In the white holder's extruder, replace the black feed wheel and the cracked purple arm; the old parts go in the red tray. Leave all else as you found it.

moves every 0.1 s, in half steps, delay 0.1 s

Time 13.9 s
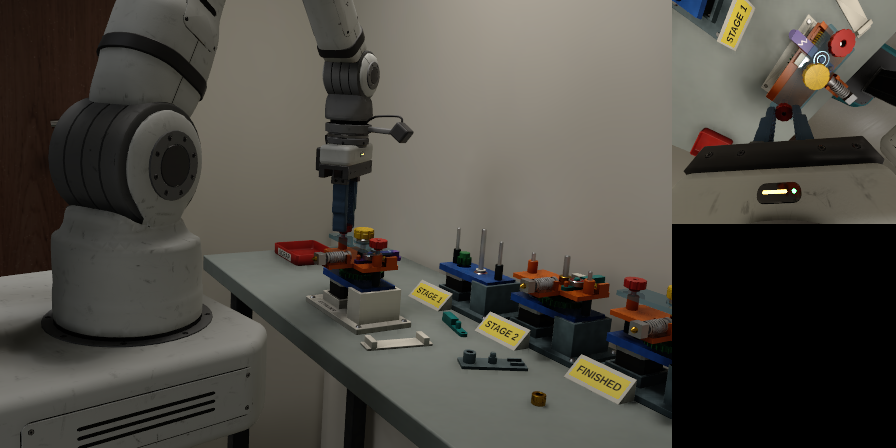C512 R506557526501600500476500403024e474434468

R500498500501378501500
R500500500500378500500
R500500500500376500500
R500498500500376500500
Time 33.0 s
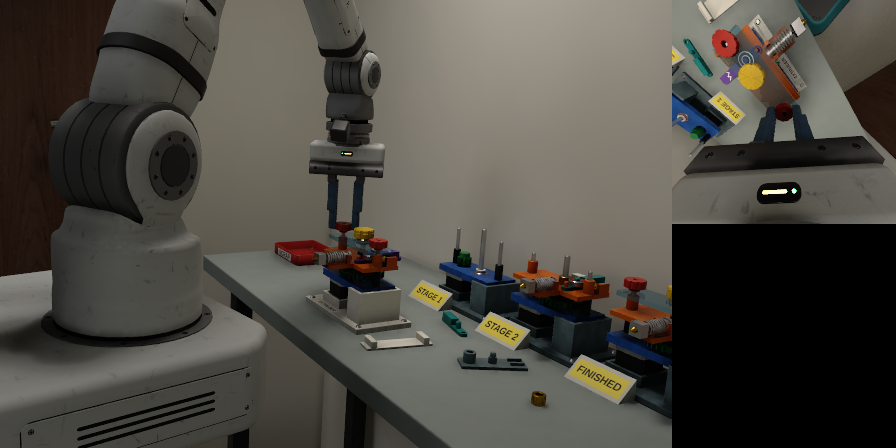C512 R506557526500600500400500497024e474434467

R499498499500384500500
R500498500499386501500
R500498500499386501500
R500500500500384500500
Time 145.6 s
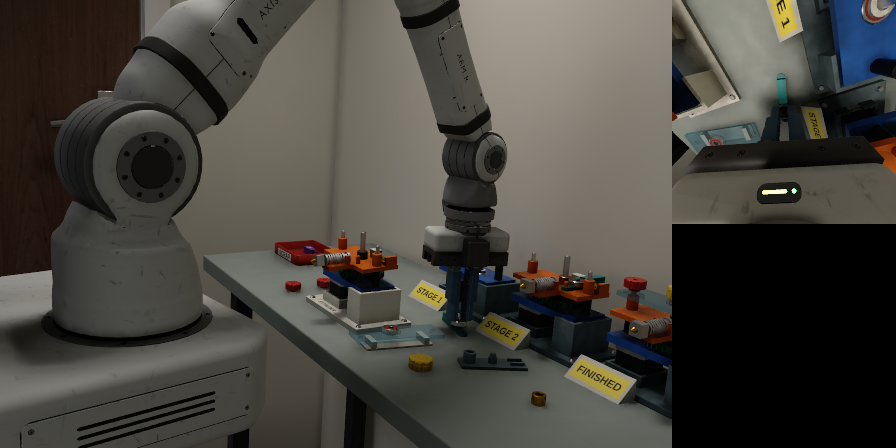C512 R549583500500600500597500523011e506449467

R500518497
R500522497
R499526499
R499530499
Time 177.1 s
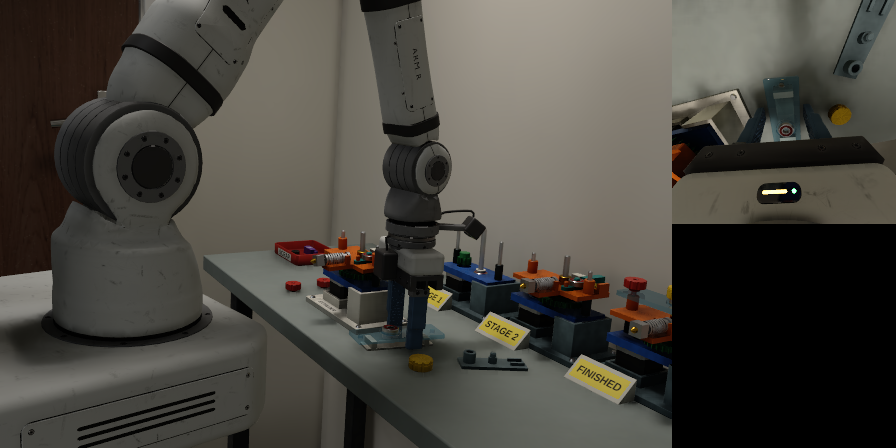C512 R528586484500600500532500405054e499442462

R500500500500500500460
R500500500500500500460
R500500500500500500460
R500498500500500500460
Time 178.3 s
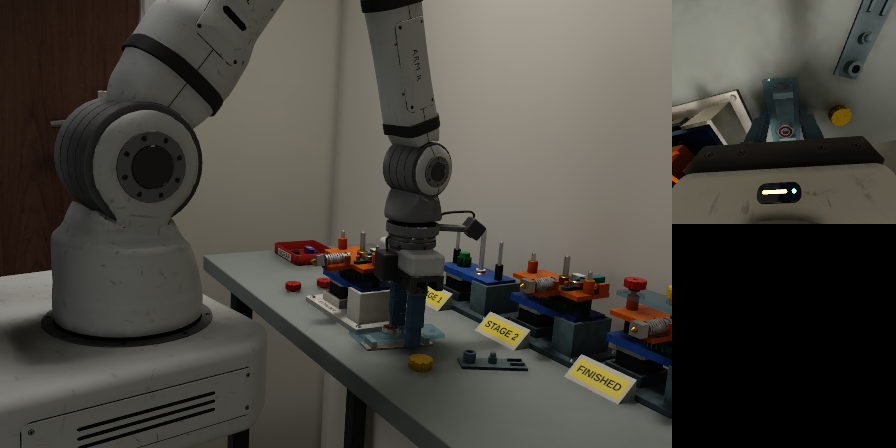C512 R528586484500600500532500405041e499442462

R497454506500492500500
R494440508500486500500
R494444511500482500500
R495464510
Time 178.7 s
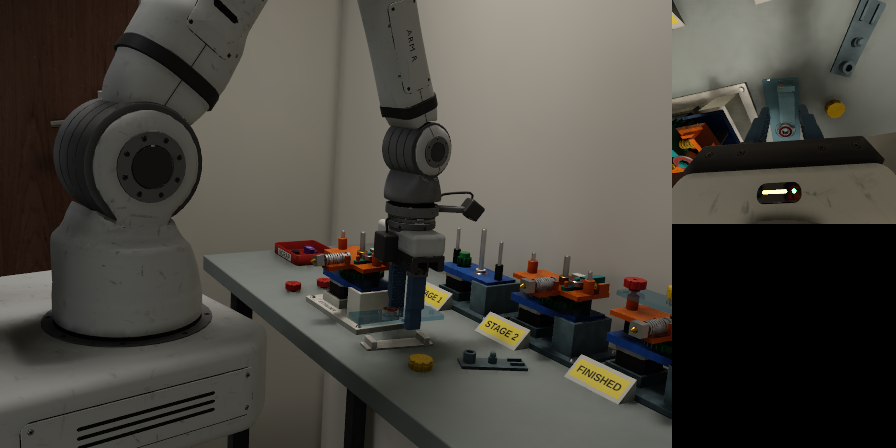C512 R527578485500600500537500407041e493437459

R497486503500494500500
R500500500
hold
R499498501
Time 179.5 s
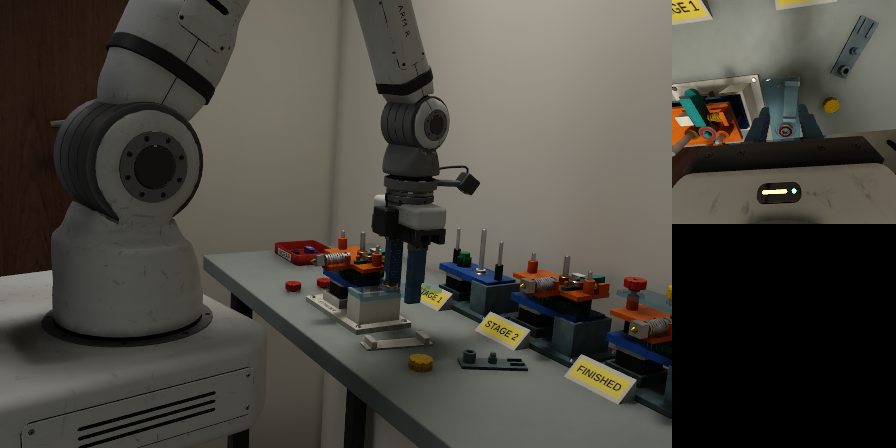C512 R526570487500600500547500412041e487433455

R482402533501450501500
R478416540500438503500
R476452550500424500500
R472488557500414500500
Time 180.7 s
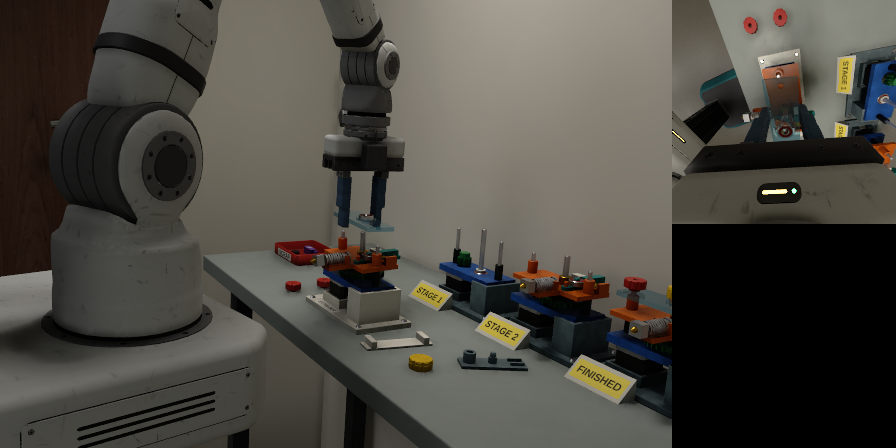C512 R511554516500600500591500542041e474431461

hold
hold
hold
hold
R501504499503498500500
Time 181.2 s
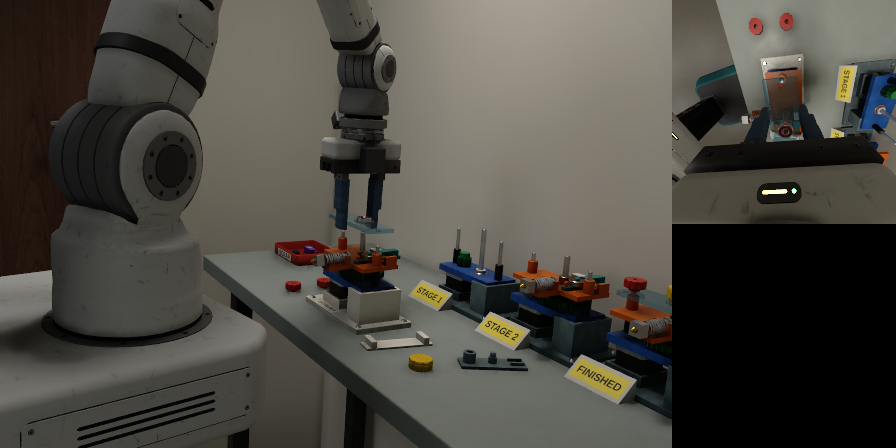C512 R510555517500600500589500546041e474431461

R500510500
R500510500
R500508500
R500508500
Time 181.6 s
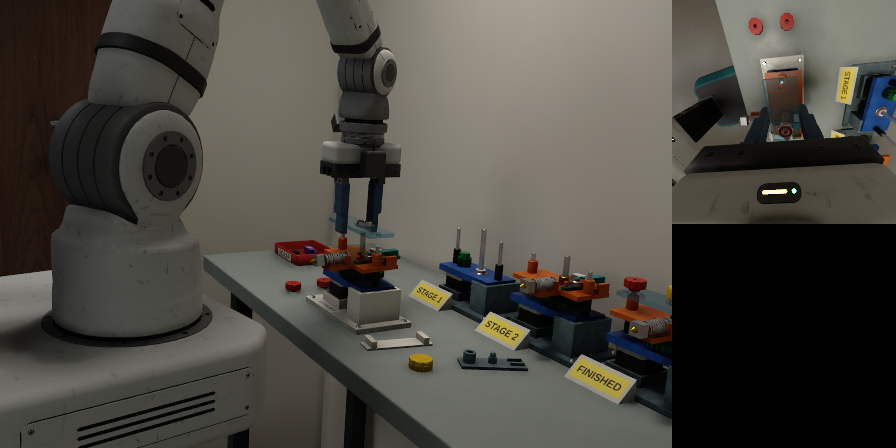C512 R510556517500600501588500547041e475432462

R500510500
R500512500
R500512500
R500512500
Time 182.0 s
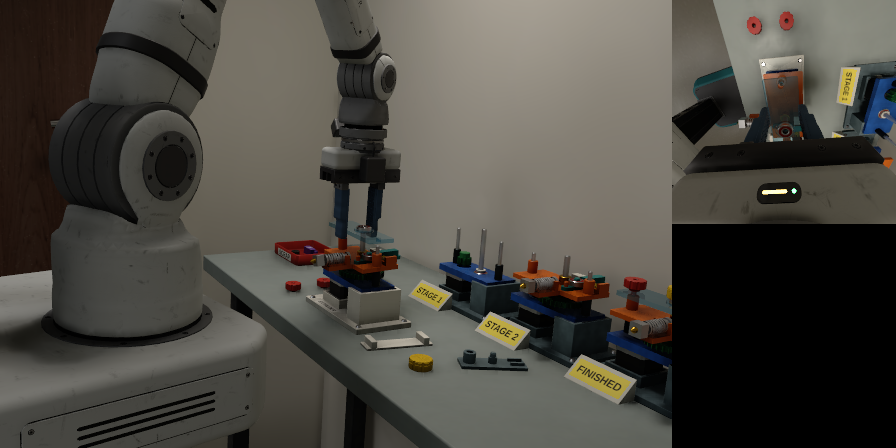C512 R510558517500600501588500547041e476432463

R500510500
R500510500
R500510500
R500512500
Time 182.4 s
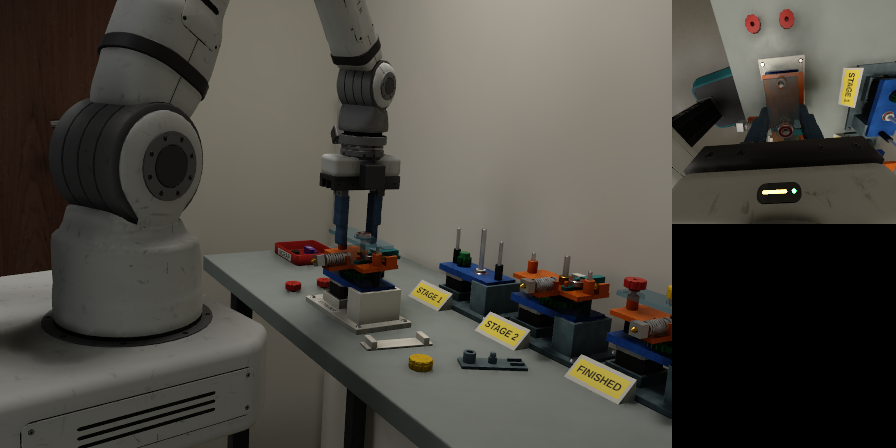C512 R511561517500600501588500547041e477433465

R500512500
R499512499
R500498500
hold
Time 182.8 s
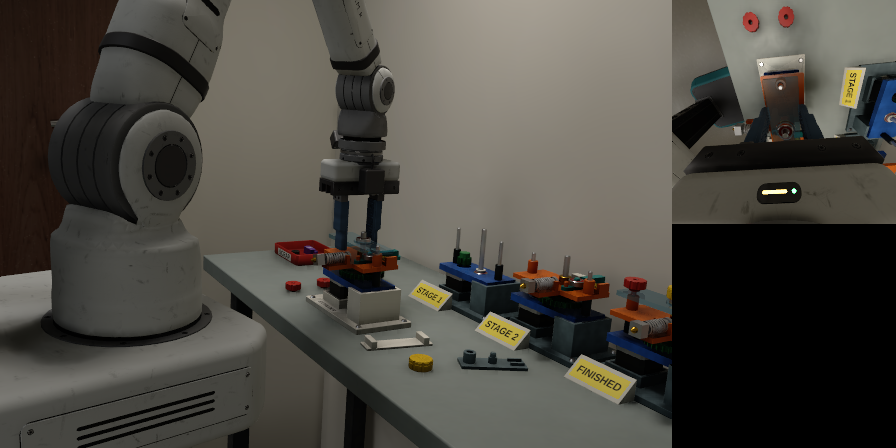C512 R511562517501600500589499547041e477434466

hold
hold
hold
hold
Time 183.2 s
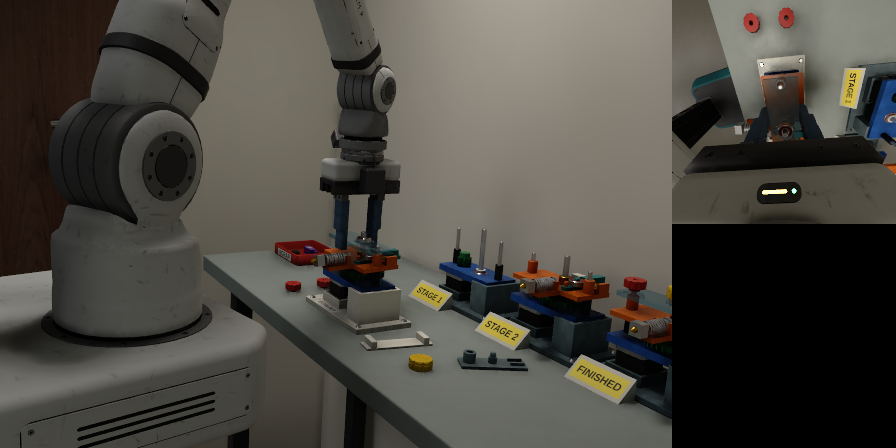C512 R511562517500600501589500547041e477434465

R499500499500500500513
hold
hold
hold
R499490501
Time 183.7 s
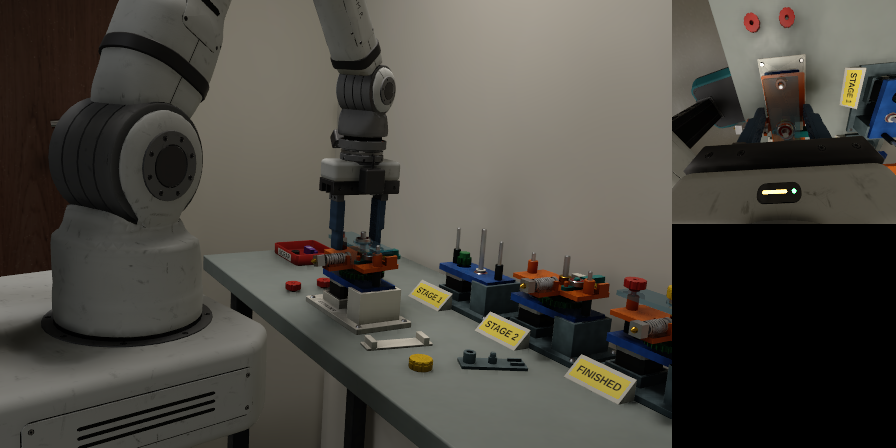C512 R511562517500600501589500547054e477434465

R499468501
R495448513
R488438539500502500500
R477456566500504500482
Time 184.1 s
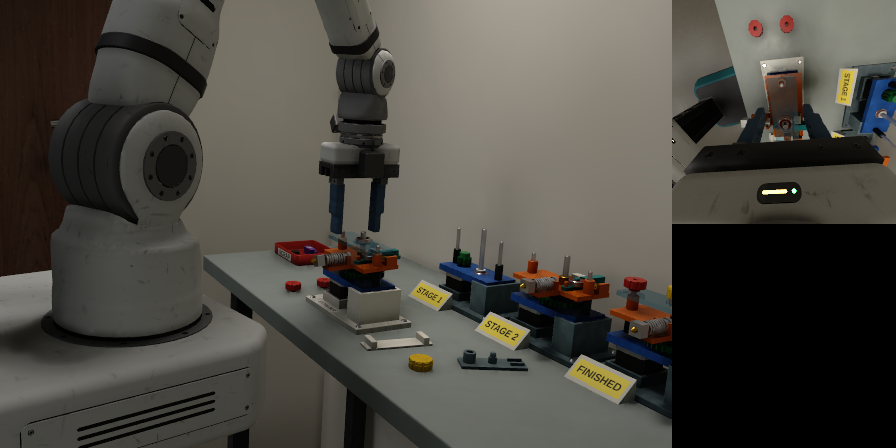C512 R510555518500600501589500546054e475432462

R469498584500504500500
R468542583500504500500
R475578570500504500500
R480594555
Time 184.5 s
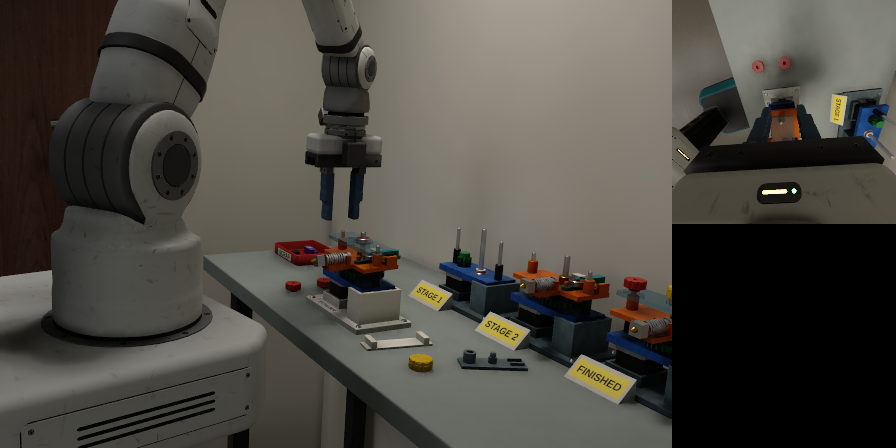C512 R504557535500600500590500544036e473435470

R482598548500502500500
R485588542500502500500
R489572529500502500500
R494548517
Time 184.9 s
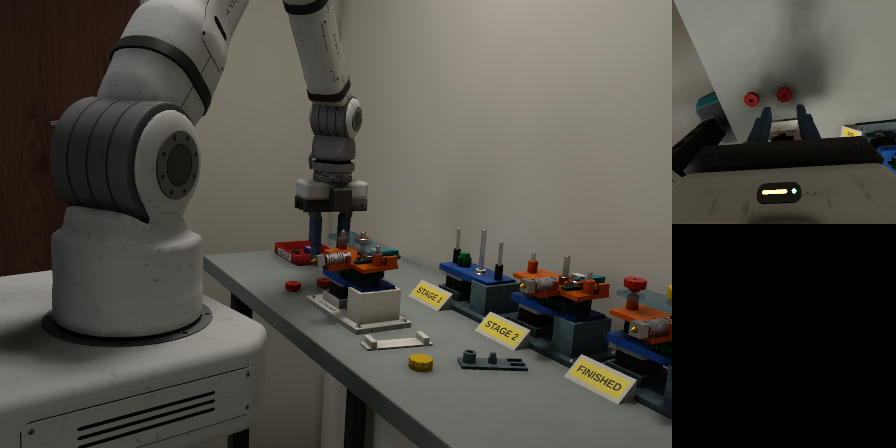C512 R500576545500600500591500542036e477446487

R497522506
hold
R500498500
hold
R499508501
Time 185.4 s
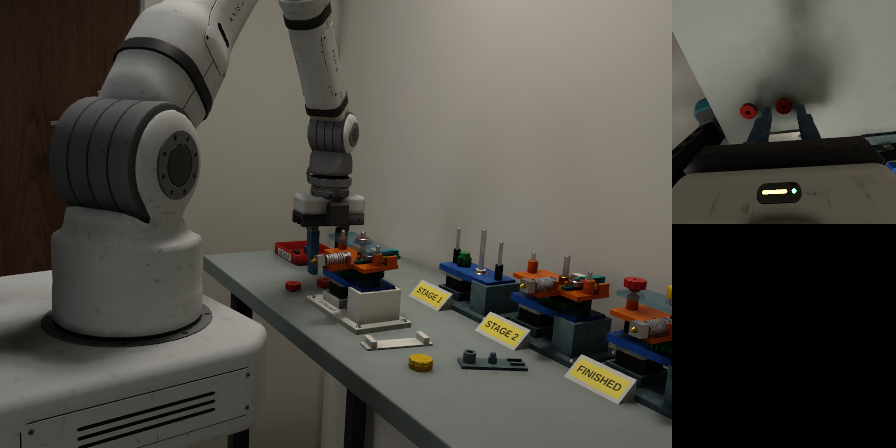C512 R499580546500600500591500542036e477450491

R499524501
R499532501
R499522501
R500510500
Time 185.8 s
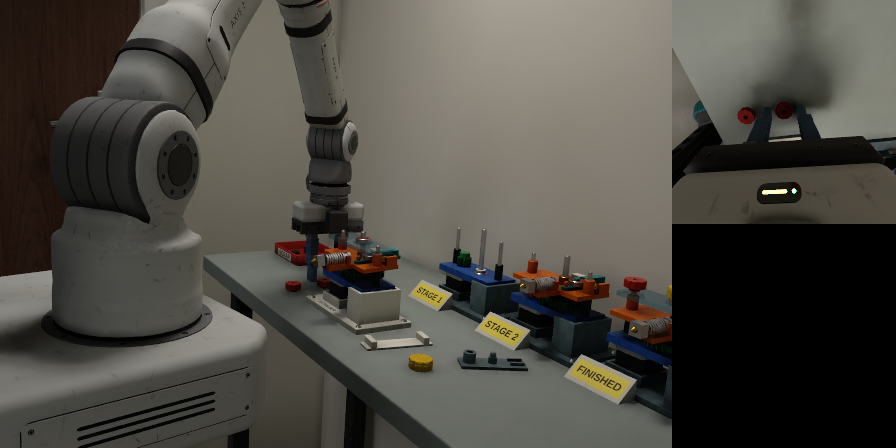C512 R499584546500600500591500542036e478453493

hold
hold
R500500500500500500464
hold
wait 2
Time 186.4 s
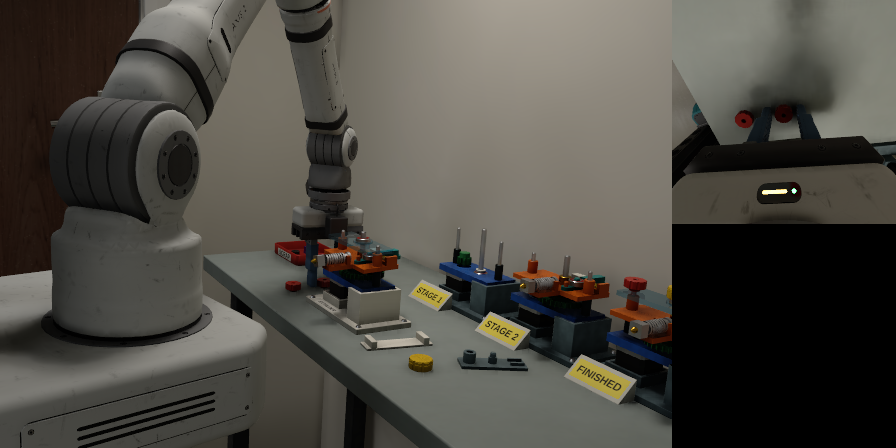C512 R499586546500600500591500542036e479454494

hold
hold
hold
hold
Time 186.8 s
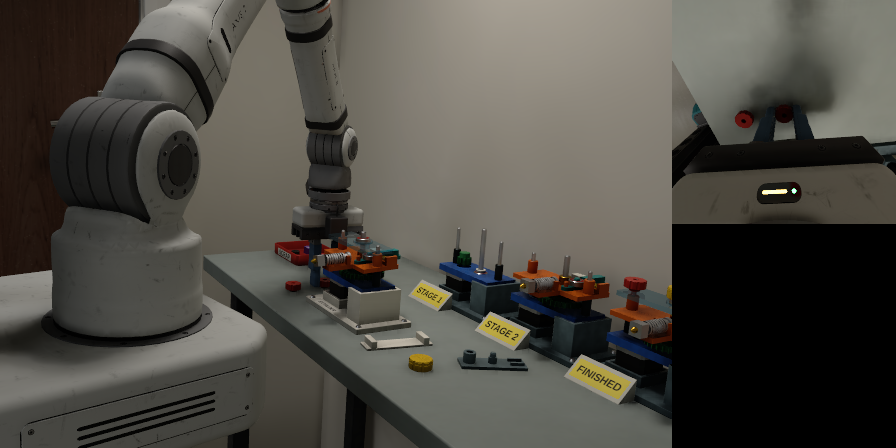C512 R499586546500600500591500542024e479454494

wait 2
R500484500
R500468500
R499450499
R500442497500496500500
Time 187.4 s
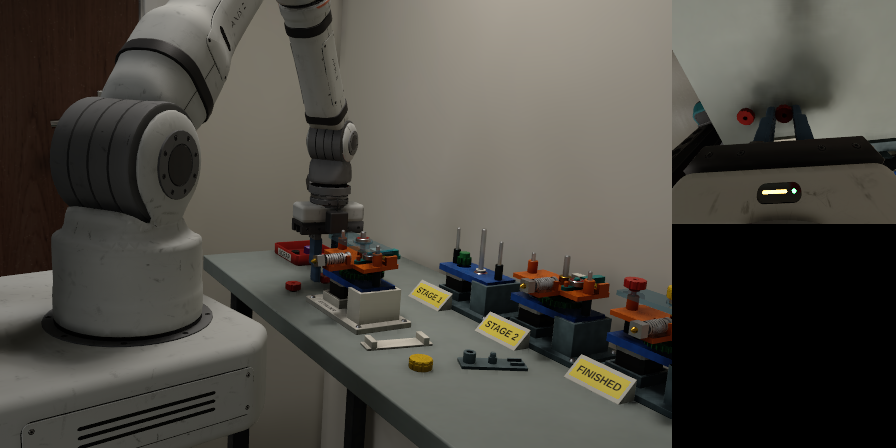C512 R499583546500600500591500542024e478452492

R503434489500466500500
R508430476500434500500
R509430469500412500500
R511430465500402500500
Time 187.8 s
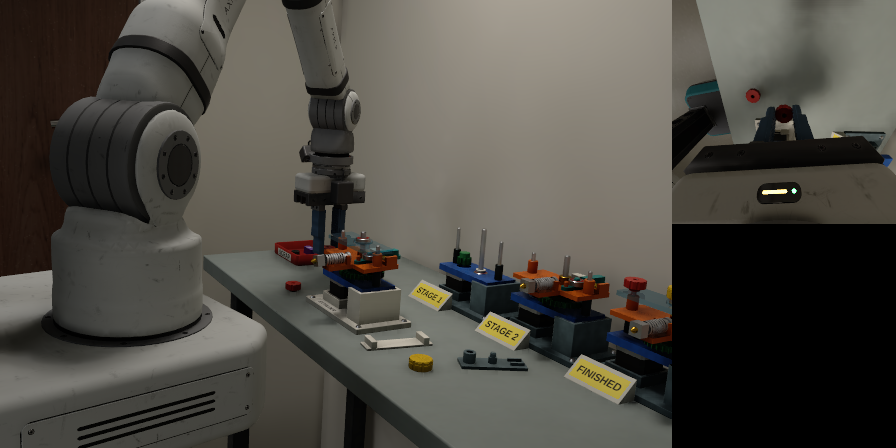C512 R500569544500600500578500562024e475444484

R510434463500398500500
R510440463499398501500
R512460464499398501500
R512482464500396500500
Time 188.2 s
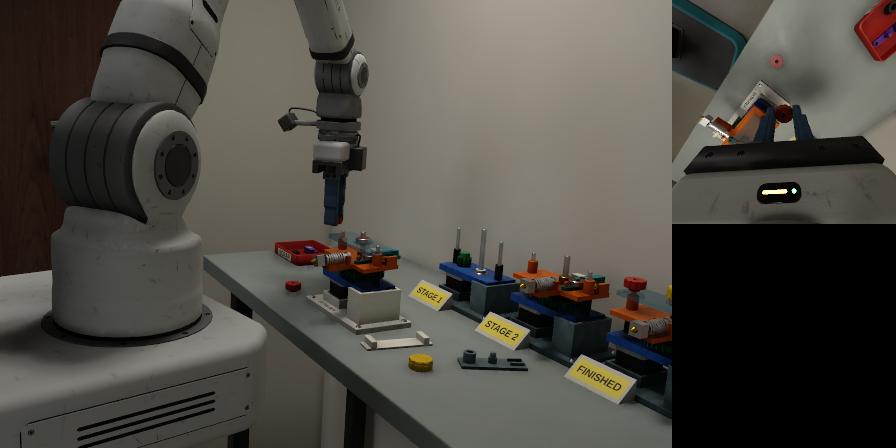C512 R502556536500600500517500598024e473436473

R510496463500398500500
R509500466500402500500
R509504472500418500500
R506508478499438501500
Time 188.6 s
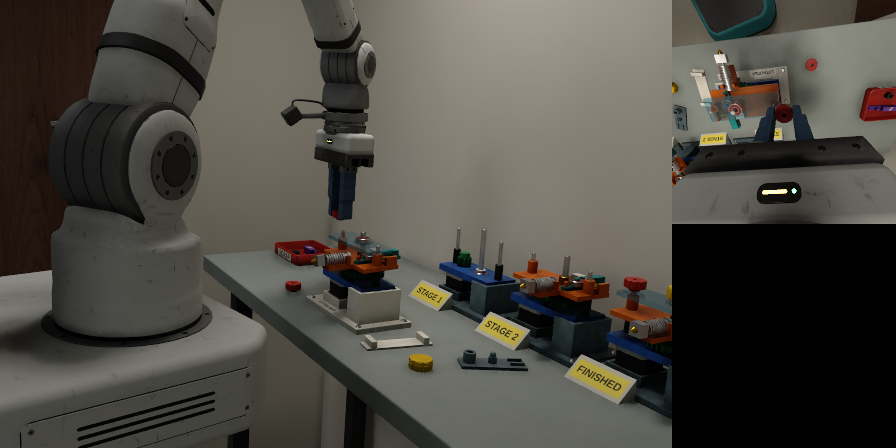C512 R504553529501600500447500585024e472433467

R505506487500464500500
hold
R500500500500498500500
hold
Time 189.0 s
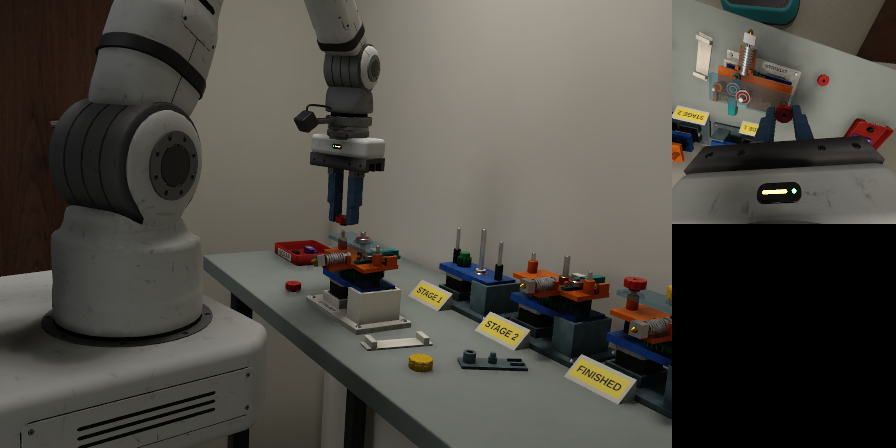C512 R506555526501600500424501565024e473433466

hold
R499504499
R499508499
R499512499
R500512500
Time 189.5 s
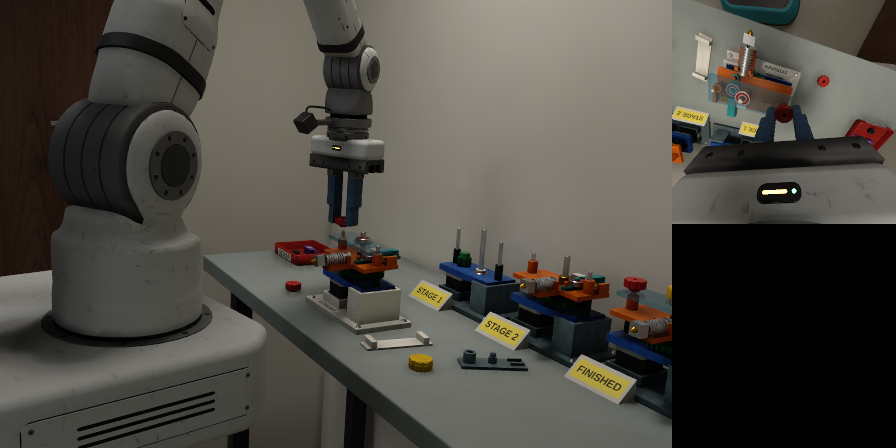C512 R505555526501600500424501565024e473433467

R500512500
R500512500
R500498500
hold
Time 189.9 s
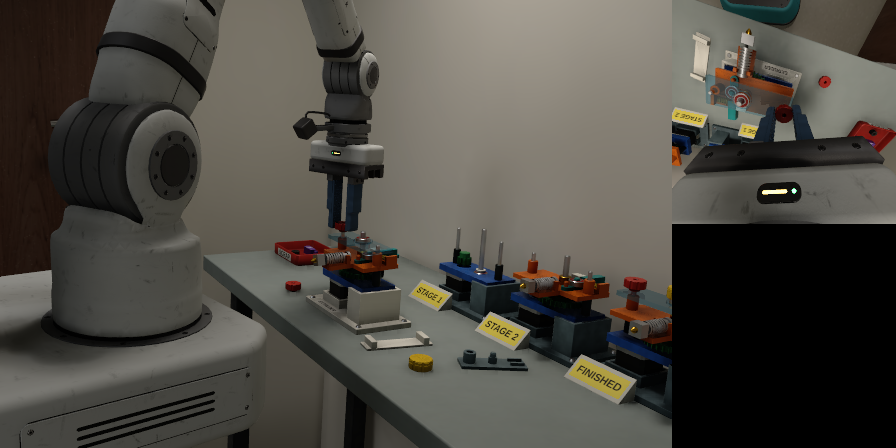C512 R505557526501600500424501566024e474434468

hold
hold
hold
hold
R499498501500546500500
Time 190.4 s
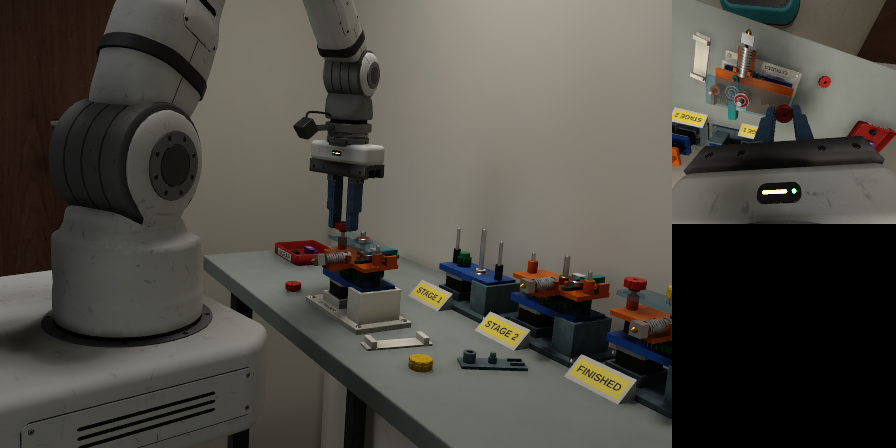C512 R506557526500600500424500565024e474434467

R499498501500592500500
R499498501500614500500
R500498500500616500500
R500498500500616500500
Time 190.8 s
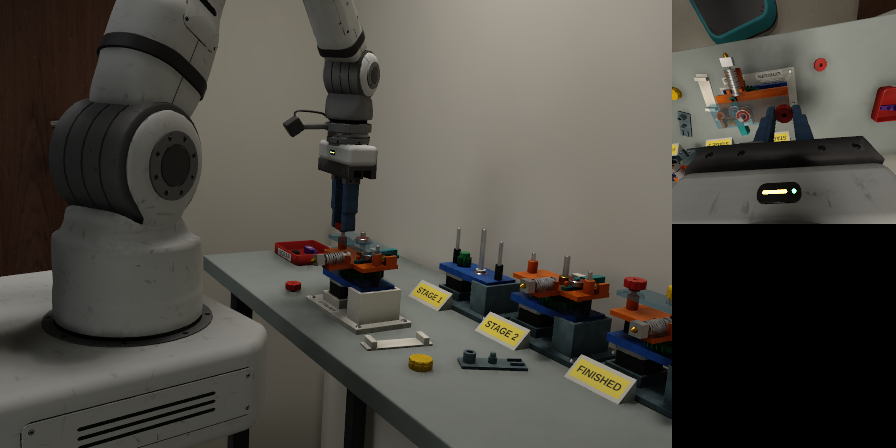C512 R505557526500600500468500595024e474434467

R500498500500616500500
R500500500499616499500
R500500500497614500500
R499498499499614501500
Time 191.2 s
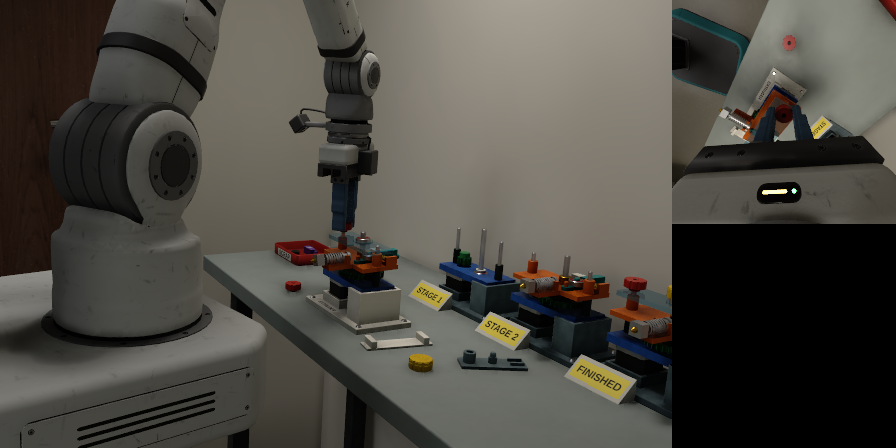C512 R506557526500600500549499587024e474434467

R499498499500616500500
R499500499499616499500
R500500500497616500500
R500498500499616501500
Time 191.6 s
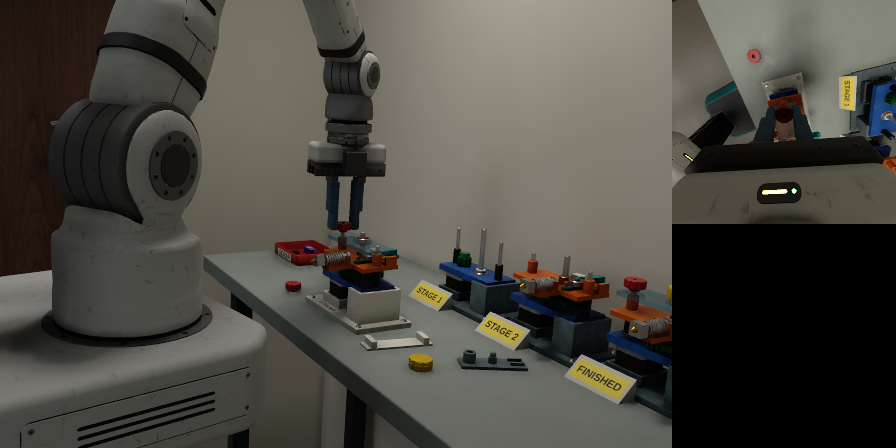C512 R506557526500600501597499522024e474434467

R499498499500616500500
R499500499499614499500
R499500501497614500500
R499500501499616501500
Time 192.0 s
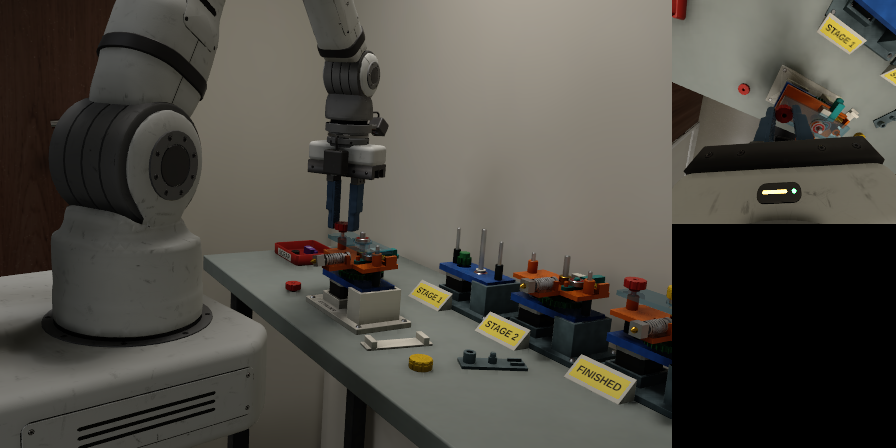C512 R506557526501600501582500443024e474434467

R499500499500616500500
R499500499500616500500
R499500501499616501500
R499500501499616501500
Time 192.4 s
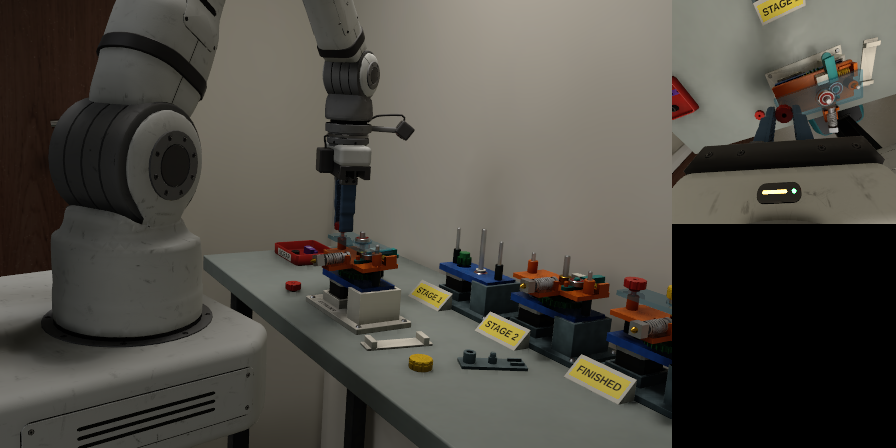C512 R506557526501600500512500401024e474434467

R499500501500616500500
R497500500500616500500
R499500501500614500500
R499500501500614500500
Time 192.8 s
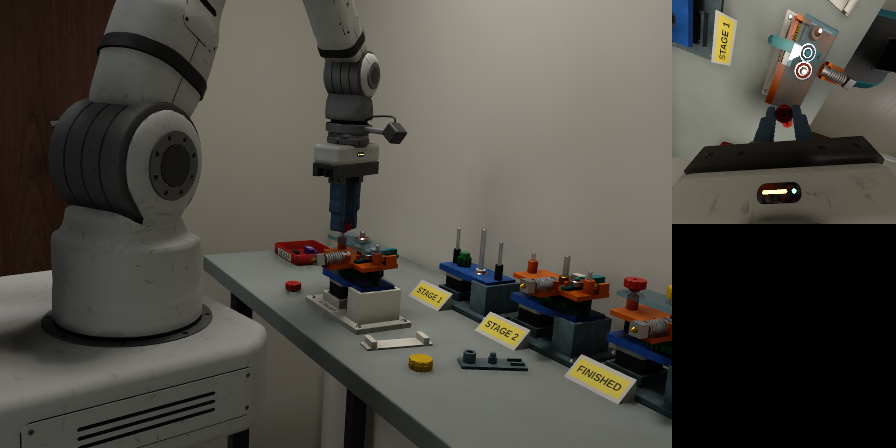C512 R506557526501600500434500425024e474434468

R499500501500616500500
R499500501500616500500
R499500501500608500500
R499496501500570500500
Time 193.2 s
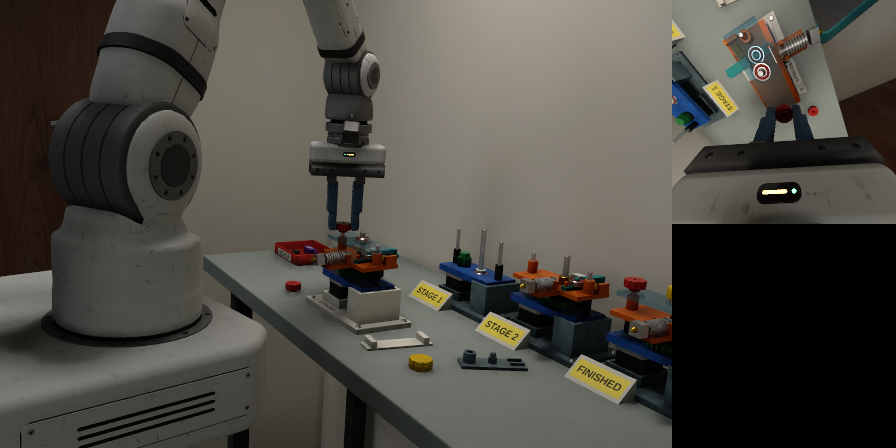C512 R506557526500600500400500498024e474434468

R500494503
hold
R500496500
hold
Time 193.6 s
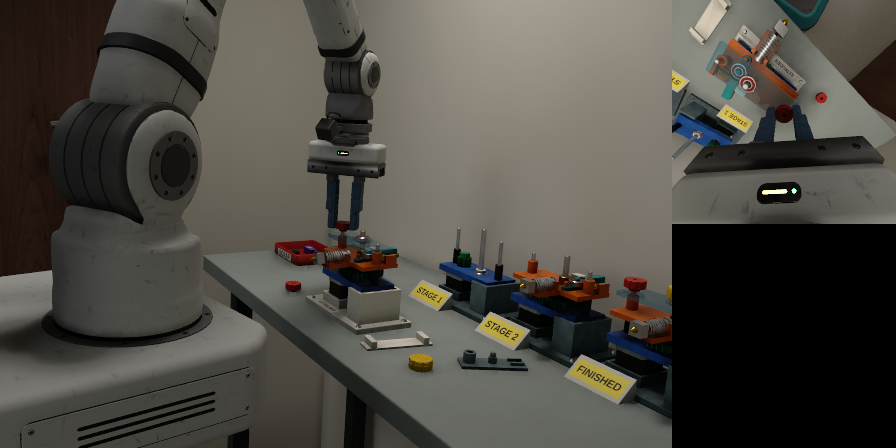C512 R506557526500600500404500529024e474434467

R500496500500500500500
hold
R500500500
R499504499500500500510
